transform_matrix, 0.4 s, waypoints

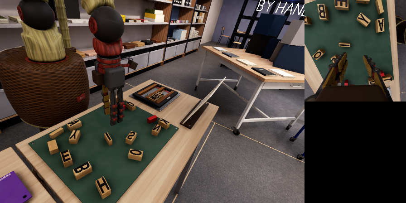R 513 -199 79, 0 2 -100, -88 48 0, 51. Base. Camera 745 -567 411, -21 82 -53, 94 32 12
matrix: -0.479 -0.878 0.004 0.513 -0.878 0.479 0.017 -0.199 -0.016 0.005 -1.000 0.079; gripper: 0.051
base: 0.000 0.000 0.000

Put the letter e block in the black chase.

matrix: -0.542 -0.841 0.000 0.478 -0.841 0.542 0.005 -0.316 -0.004 0.003 -1.000 0.069
